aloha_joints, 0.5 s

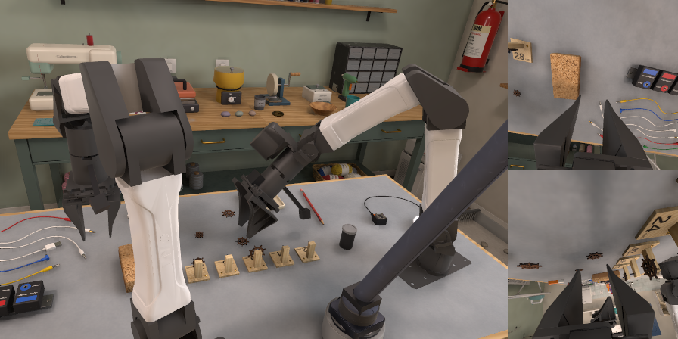R joints 47 14 118 11 64 -30, 308 44 34, 6 70 -71, -100 8 0, 44. L joints -10 6 101 73 90 -19, 313 357 110, 0 0 -100, 16 99 0, 41. Camera -282 398 541, 76 -46 -46, -48 -87 8
[-0.169, 0.107, 1.754, 1.280, 1.568, -0.329, 0.55, 0.815, 0.241, 2.052, 0.194, 1.117, -0.521, 0.59]

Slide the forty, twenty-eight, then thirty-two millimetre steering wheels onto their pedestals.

[-0.169, 0.107, 1.754, 1.280, 1.568, -0.329, 0.55, 0.839, 0.280, 2.107, 0.068, 1.140, -0.472, 0.55]
